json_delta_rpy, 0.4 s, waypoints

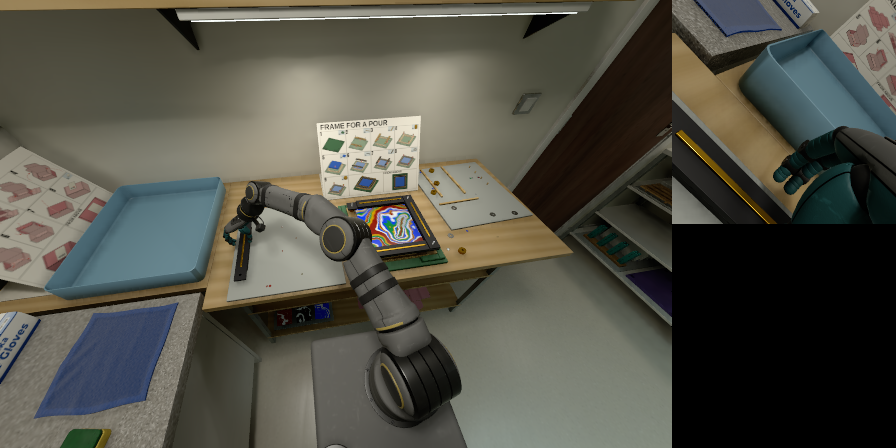R 515 394 48, 0 0 -100, -1 100 0, 39, tips 13 14 104, 18 66 105, 4 66 105. Base. Head -9 49. Camera 17 148 653, 65 -10 -75, -15 -99 0

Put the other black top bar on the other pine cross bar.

{"arm": {"position": {"x": -1.1, "y": 0.2, "z": -6.8}, "rotation": {"roll": -0.4, "pitch": 0.1, "yaw": -0.1}, "grip": 0.53, "thumb": {"thumb_x": -0.1, "thumb_y": -2.7, "thumb_z": 0.4}, "index": {"index_x": 0.0, "index_y": 1.4, "index_z": 0.0}, "middle": {"middle_x": 0.0, "middle_y": 1.0, "middle_z": 0.0}}, "base": {"forward": -0.1, "left": 0.5, "turn_left": 0.0}, "head": {"pan": 0.0, "tilt": -0.1}}
